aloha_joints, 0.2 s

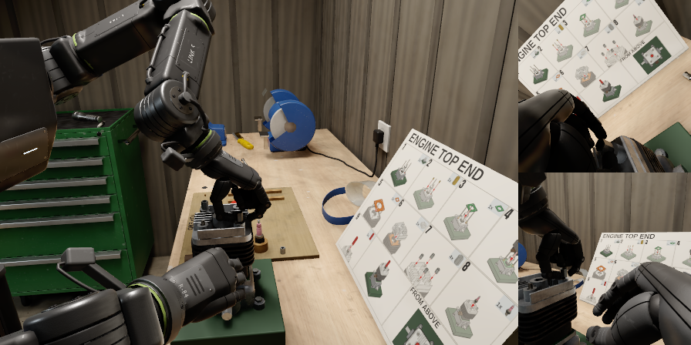R joints 35 55 -47 106 119 -35 -15, 481 -99 175, -18 76 -63, 79 49 36, 11, tips 13 27 105, 18 51 105, 3 51 105, -10 52 102, -23 53 92. L joints 117 13 -124 111 71 -71 121, 496 27 184, -1 -1 -100, -94 -34 2, 7, tips 14 -25 91, 15 -53 92, 5 -36 62, -8 -34 55, -18 -33 49. Torso joints 812. Base. Camera 625 -479 462, -18 92 -35, 98 18 -4
[2.041, 0.223, -2.166, 1.937, 1.238, -1.240, 2.120, 0.09, 0.014, -0.025, 0.091, 0.015, -0.053, 0.092, 0.005, -0.036, 0.062, -0.008, -0.034, 0.055, -0.018, -0.033, 0.049, 0.618, 0.957, -0.822, 1.853, 2.069, -0.616, -0.263, 0.13, 0.013, 0.027, 0.105, 0.018, 0.051, 0.105, 0.003, 0.051, 0.105, -0.010, 0.052, 0.102, -0.023, 0.053, 0.092, 0.812, 0.000, 0.000, 0.000]

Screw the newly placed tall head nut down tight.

[2.096, 0.023, -2.237, 1.753, 1.586, -1.368, 2.433, 0.08, 0.015, -0.026, 0.090, 0.014, -0.053, 0.092, 0.005, -0.036, 0.061, -0.008, -0.034, 0.055, -0.017, -0.033, 0.049, 0.621, 0.957, -0.823, 1.853, 2.067, -0.615, -0.260, 0.13, 0.013, 0.027, 0.105, 0.018, 0.051, 0.106, 0.003, 0.051, 0.105, -0.010, 0.051, 0.102, -0.023, 0.054, 0.092, 0.811, 0.000, 0.000, 0.000]
